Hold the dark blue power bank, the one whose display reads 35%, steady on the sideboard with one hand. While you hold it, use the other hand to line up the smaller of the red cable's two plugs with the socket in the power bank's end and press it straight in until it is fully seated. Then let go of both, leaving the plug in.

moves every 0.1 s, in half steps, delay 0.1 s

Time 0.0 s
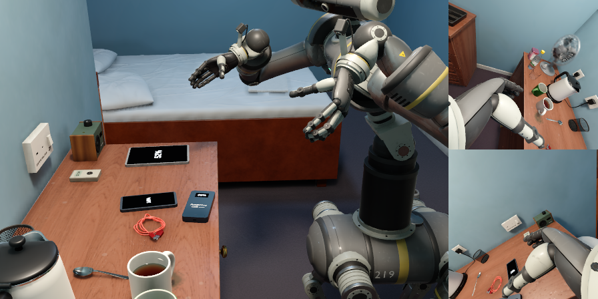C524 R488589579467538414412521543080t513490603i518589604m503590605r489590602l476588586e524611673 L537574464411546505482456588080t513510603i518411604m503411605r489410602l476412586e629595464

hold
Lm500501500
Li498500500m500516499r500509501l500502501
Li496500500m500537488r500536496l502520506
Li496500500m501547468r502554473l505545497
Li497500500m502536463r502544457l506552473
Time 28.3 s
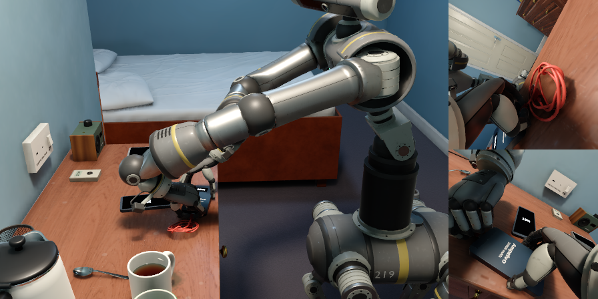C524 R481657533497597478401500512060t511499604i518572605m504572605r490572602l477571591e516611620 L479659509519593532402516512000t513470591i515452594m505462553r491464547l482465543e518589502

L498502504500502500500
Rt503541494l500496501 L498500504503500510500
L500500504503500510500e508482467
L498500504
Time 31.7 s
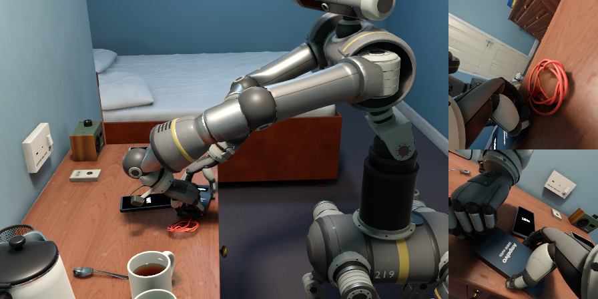C524 R481657534496597478401499512060t512499604i517572605m503572605r489572602l476570592e516611620 L479659511513594530402507520000t517469590i515451593m505462553r491464547l482465543e518584500

L499502512502504500500
R503504488498498498500 L497502512502514500500
L499502512502508500500
L499502512502498498500
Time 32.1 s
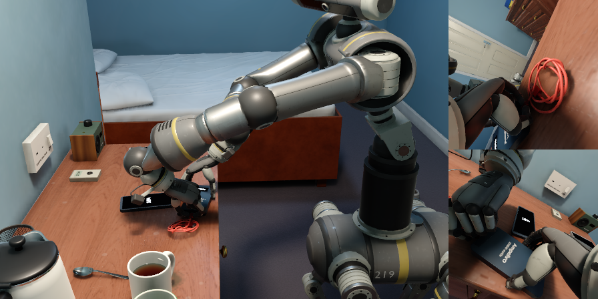C524 R481657534497598478401499512060t512499604i517572605m503572605r489572602l476570592e516611620 L478659511513594530403506523000t517469590i515450593m505462553r491464547l482465543e518584500

hold
L499502512
hold
hold
R505504488 L499502514502504502500t500475480i507530471
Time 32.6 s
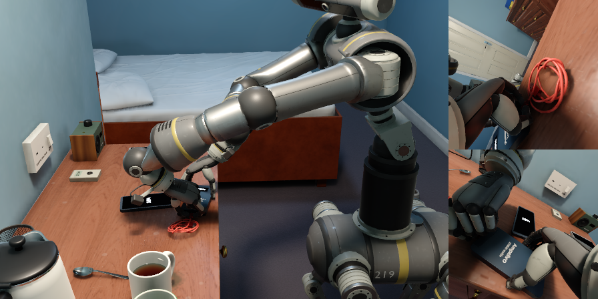C524 R481657533497598478401499512060t512499604i517572605m503572605r489572602l476570592e516611620 L478659511513594531403507522000t517469590i516450593m505462553r491464547l482465543e518584500

L499502516502508504500
L499502516502510506500
R505502486 L499502518502508504500
Rt506541494i501478497l502496501 L499502518502500502500
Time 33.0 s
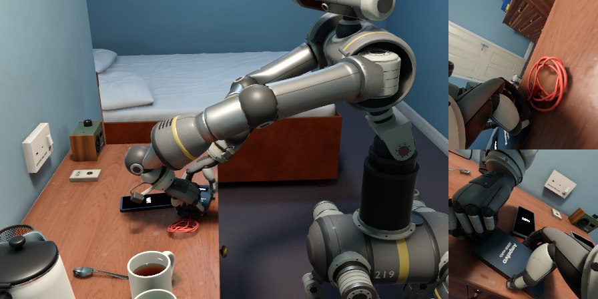C524 R481657533497598478401499512060t511499604i517572605m503572605r489572602l475571592e516611620 L478659511512595530404504526000t517468590i516450593m505462553r491464547l482465543e519583499

Rt504543493m501489498r501495500 L499502516502496502500t502475479i507530473
L499502516502506500500
Rl501498500 L497502516502516500500
L497502516502510500500
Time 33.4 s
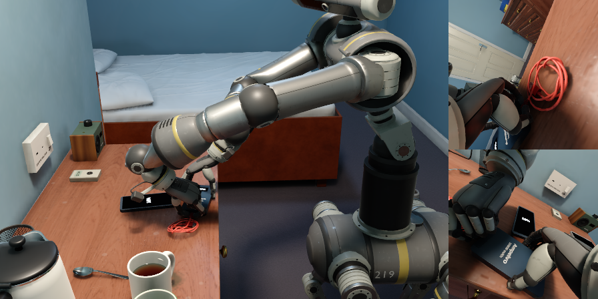C524 R481657533497598478401500512060t510500604i517572605m502572605r489572602l476571592e516611620 L478659512512595530404503528000t518467590i516449593m505462553r491464547l482465543e519582499

L499502514502498500500
L499502514502494500500
hold
hold
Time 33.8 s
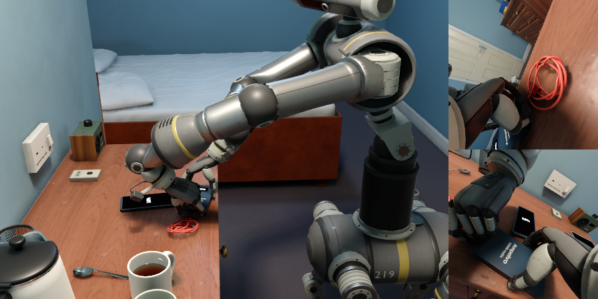C524 R482657533497598478401500513060t510500604i517572605m502572605r489572602l475572591e516611619 L478659512512595530404503529000t518467590i515448593m505462553r491464547l482465543e519583499

R505502486496496500500t505542493l502496501 L499502516
R507502486 L499502518502498502500
L499502518502498504500
R507502484l502498500 L499502520502498504500
L499502520502494502500
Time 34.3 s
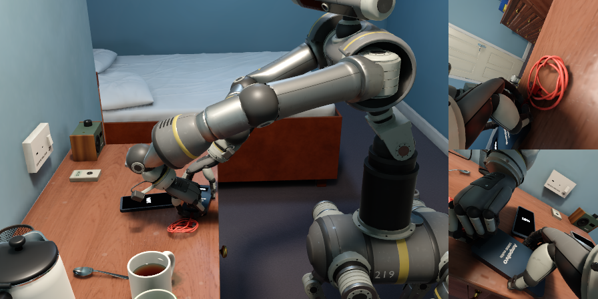C524 R482657533497597478401499513060t509500604i517572605m502572605r489572602l475572592e516611620 L478659512510595531404502527000t518467590i515448593m505462553r491464547l482465543e519582498

L499502514502492500500
L499502512502504500500
Rl501496501 L497502514502516500500
L497502514502510500500
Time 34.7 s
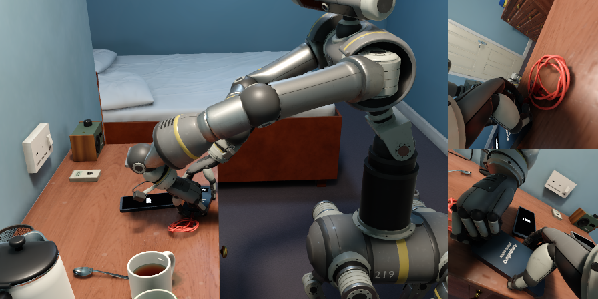C524 R482657533497597478401499512060t510500604i517572605m502573605r489572602l476572591e516612619 L479659513509595531403501526000t519466589i515447593m505462553r491464547l482465543e520582498

L499502512502496500500t500478481
Rl501498500
hold
hold
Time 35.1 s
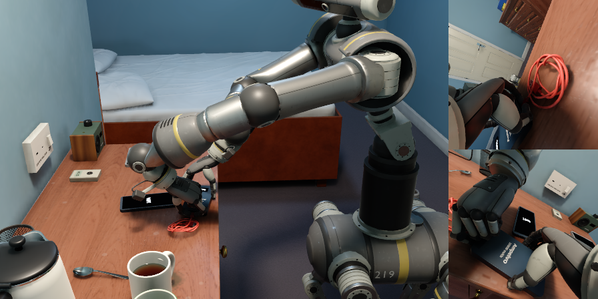C524 R482657533497597478401499512060t510500604i517572605m502572605r489572602l476572592e516612619 L479659513510594531404501527000t519466589i515447593m505462553r491464547l482465543e519582498

R505500486l501496501 L499502514
L499502516
R507500486 L497502518
L497502518
Rr501495500l502498500
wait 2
R503502488 L499502512502498498500
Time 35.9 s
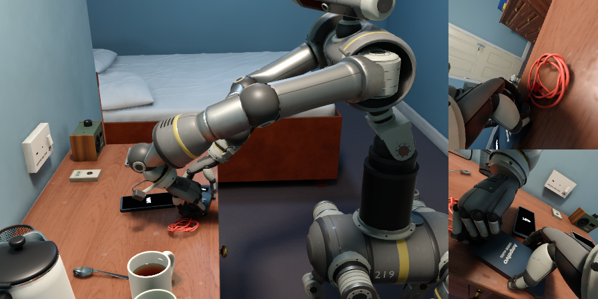C524 R482657533497597478401500513060t509500604i517572605m502573605r489573602l476572592e516612619 L479659513510594531404501527000t519466589i515447593m505462553r491464547l482465543e519582498

R501504492 L498500506500494496500
R500506498500498500500 L498500500500492496500
R498508500500500498500 L498500496500492496500
R496508500i500478497l500497501 L500500496
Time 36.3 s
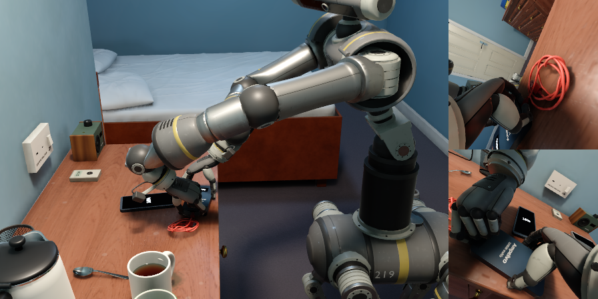C524 R482657533497597478401499512060t511500604i518572605m503573605r490573602l477572591e516612620 L479659512511594532403503523000t519466589i515447593m505462553r491464547l482465543e519583498

R498508500500500500500 L500500496
hold
L498500496
hold
Rt502542493l499498500
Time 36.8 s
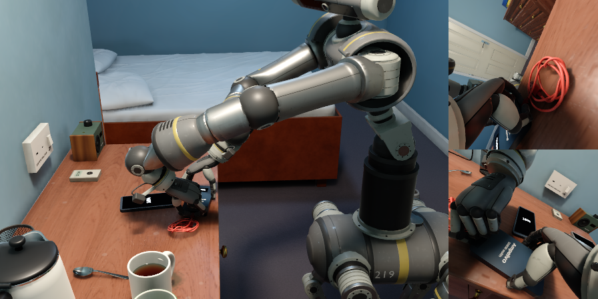C524 R482657533497597478401499512060t512500604i518572605m503572605r490572602l477572592e516612620 L479659512511594532403504522000t518466590i515447593m505462553r491464547l482465543e519583499

L500500498
hold
L500500494
Rt501542493l500497501 L500500492
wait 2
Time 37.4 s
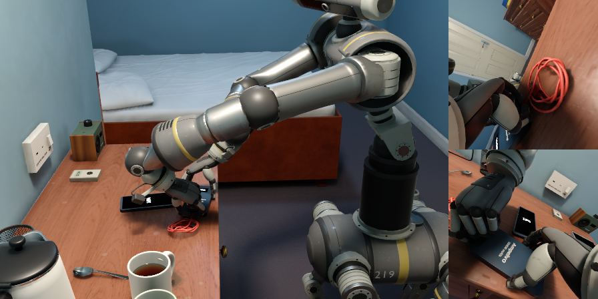C524 R482657533497597478401499512060t512500604i518572605m503572605r490572602l477572592e516612619 L478659512511594532403504522000t518466590i515447593m505462553r491464547l482465543e519584499

Rt500538495i499480498m500490499l500498500 L500500498t502479483i508531477
Rt499518500i500491500m500495500r500498500l500499500 L500500500t500489493i503516492
R498506504t500499500i501500500m500501500r500501500l500501500 Lt500501500i500501500
R498504504i500501500 Li500499500
R498502502m500501500r500501500 Lt500500499i499498499
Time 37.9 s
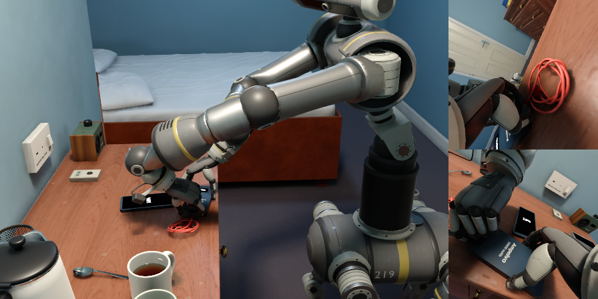C524 R482657533497597478401499512062t512499604i518573605m504573605r490573602l477572592e517612619 L479659511511594531403504522000t517467591i516449594m505462553r491464547l482465543e519583499

R498498502t499500500i500501500m500501500r500502500l500501500 Lt500500499i499498499
R498496502t499500500i500502500m500502500r500503500l500502500e494490500 L500498500t500502500i499498500
R498490500t500496500i500506500m500507500r500507500l500504499 L500494500t500507500i499494499m500500501r500501501l500500501
R500484500i500507500m500508500r499508500l500507498 L500486500t498511502i499494499m500501505r500500503l500501503
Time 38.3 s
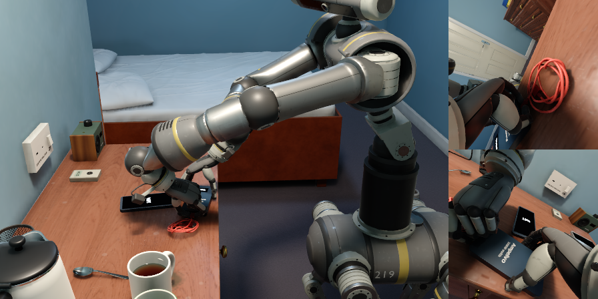C524 R481656533497597478401500512065t512496604i518575605m504574605r490575602l477574592e516611620 L478659512511594532403504522002t517468590i514445593m505462553r491464547l482465543e519583498

R500478502t501498500l499507497 L500480500t498509501i500497499m500501506r500501504
R500472506t501501500 L500474498t498505500i500501499m500501506l501502504e500478498
R500468508t501503500l499504498 L500466496m500500504r500502503l500500503
R503464514 L500460494t499500500m500500503r500501504l500500501
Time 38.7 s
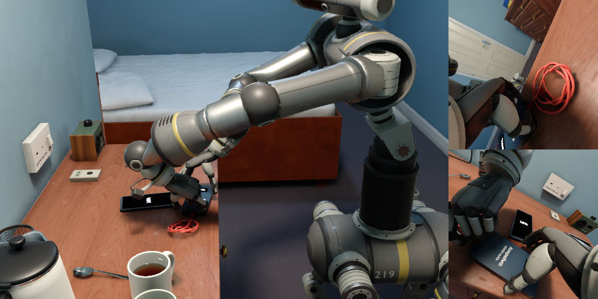C524 R481652534497597478401500512075t512494604i518581605m504582605r489582602l477580590e515609620 L478655511511594531403504522013t515478591i514441592m505464559r491465551l482466546e520580497

R503466518 L500460492t499500500r500501503l500500501
R501478514 L500474496
Lr500500501l501500501
R500500500 L500500500l501500501
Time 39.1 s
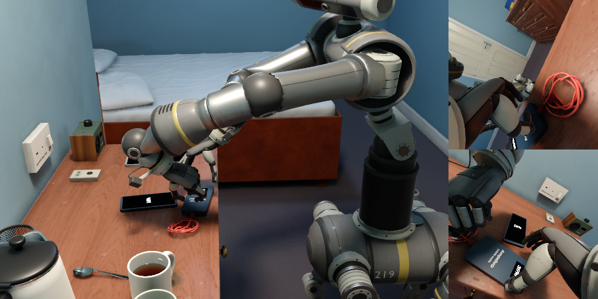C524 R482645537497597478401500512073t513496604i518582605m504582605r489582602l477580590e514606623 L478647510511594532403504522013t514478591i514442592m505464562r491466554l481467548e521575495

hold
R500496502i500501500m500501500r500501500l499504498 L500496500t500502500i500499500
R507478516t500496500i500505500m500504500r500504500l499506497 L506476496t499506500i499495500l500501501
R512458533t500493499i500507499m500507500r500507500l500506497 L513454489t499509501i499492500
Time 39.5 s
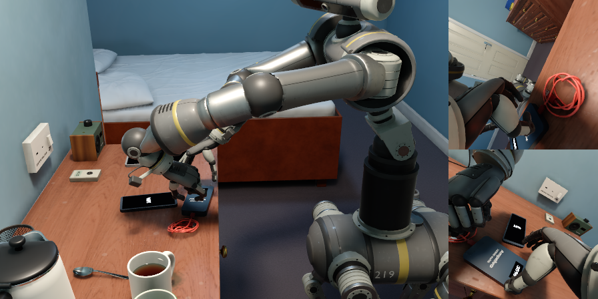C524 R482645537497597478401500512073t513496604i518582605m504582605r489583602l477580590e513606624 L478647510511594532403504522013t514479590i514442592m505464562r491466555l482467549e521575495

R523446549l500506497e487476545 L527436480t498510501i499490500
R532444556l499505497 L540434473t499511504i499489504
R538450560t500499500 L548440467t499511508i499489508
R540458560 L552452467t500512511i500489511
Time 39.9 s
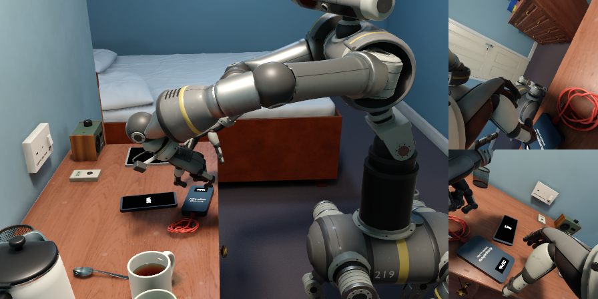C524 R486634546497597477401500512080t513490603i518589604m503589605r489589602l477586587e511602633 L484635506511594531403504522029t513490592i513431593m505464562r491466555l482468550e527567487

R537466554e497486544 L550464471t500511509i500490509e547470457
R531476542e496476536 L543474475t501511505i501493505
R518488525e497480522 L523486485t500509501i500492500
hold
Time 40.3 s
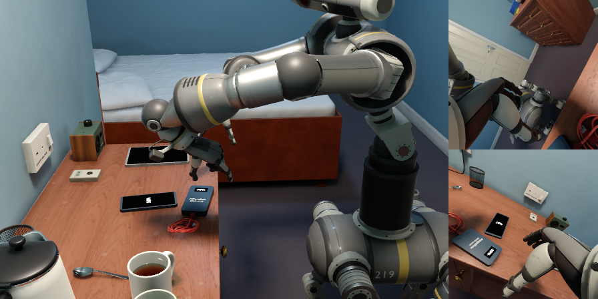C524 R494627557497597477401499512080t513489603i518589604m503589605r489590602l477585587e511599642 L494626500511594532403504522052t513505604i512416605m505464562r491466555l482468550e537560477

R500502500 Li500496499
hold
Lt500501500
hold
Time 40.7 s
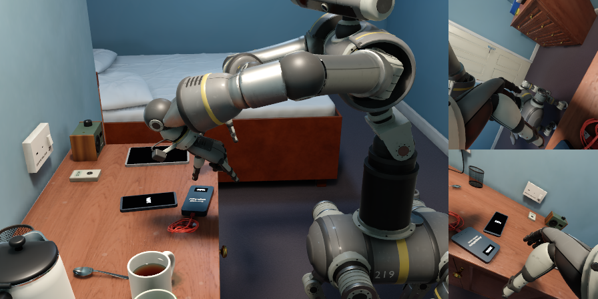C524 R495626558497597478401500512080t513489603i518589604m503589605r489590602l477585587e510598643 L495626499511594532403504522060t513510603i512411604m505464562r491466555l482468550e538560477

hold
hold
hold
hold
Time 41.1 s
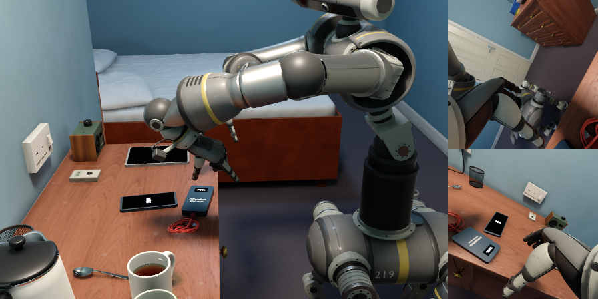C524 R495626558497597478401500512080t513489603i518589604m503589605r489590602l477585587e510598643 L495626499511594532403504522061t513511603i513411604m505464562r491466555l482468550e538560477

hold
hold
hold
hold
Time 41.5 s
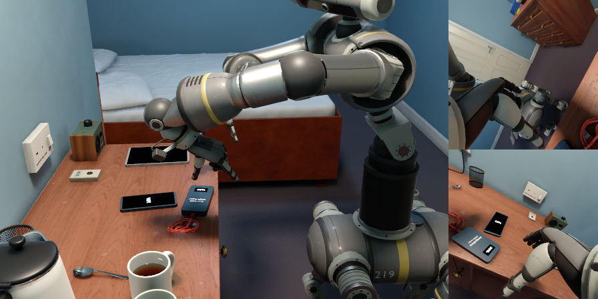C524 R495626558497597478401500512080t513489603i518589604m503589605r489590602l477585587e510598643 L495626499511594532403504522061t513511603i513411604m505464562r491466555l482468550e538560477

hold
hold
hold
hold
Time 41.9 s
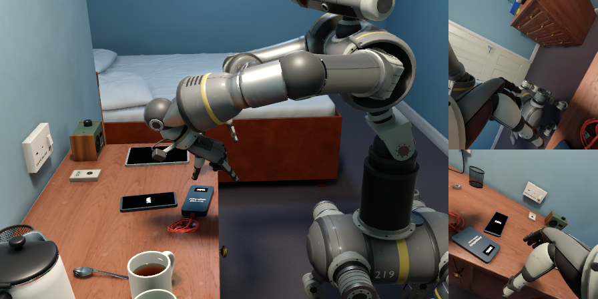C524 R495626558497597478401500512080t513489603i518589604m503589605r489590602l477585587e510598643 L495626499511594532403504522061t513511603i513411604m505464562r491466555l482468550e538560477

done
